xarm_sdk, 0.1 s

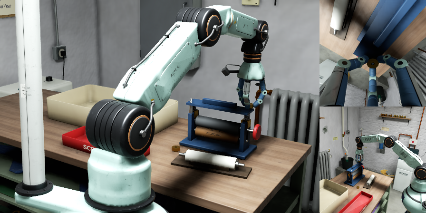R 640 -148 181, -1 0 -100, 100 -3 -1, 24, tips 0 -20 147, 17 10 146, -17 10 146. Base. Camera -835 -469 638, 87 39 -30, 41 -91 0
arm.set_servo_cartesian([640.5, -148.4, 181.4, -179.5, -0.1, 88.2])
arm.set_gripper_position(141)
arm.move_thumb(0.0, -19.5, 146.6)
arm.move_index(17.1, 10.2, 146.0)
arm.move_middle(-17.2, 9.9, 146.4)
base.move(0.0, 0.0, 0.0)

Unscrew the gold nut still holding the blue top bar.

arm.set_servo_cartesian([640.4, -148.5, 181.4, -179.5, -0.1, 115.2])
arm.set_gripper_position(52)
arm.move_thumb(0.0, -6.0, 140.8)
arm.move_index(2.4, 1.1, 138.1)
arm.move_middle(-1.3, -0.1, 137.5)
